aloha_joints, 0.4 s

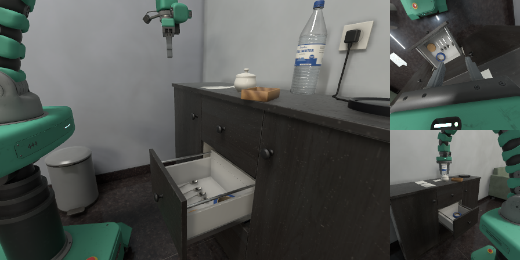R joints -23 8 -5 18 9 27 26, 491 263 605, 3 0 -100, -2 100 0, 49. Torso joints 137. Camera 495 -572 550, 12 94 -31, 99 -12 1
[-0.409, 0.136, -0.091, 0.318, 0.155, 0.478, 0.446, 0.44, 0.137]

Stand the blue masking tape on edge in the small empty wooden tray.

[-0.419, 0.146, -0.103, 0.397, 0.138, 0.329, 0.373, 0.37, 0.137]
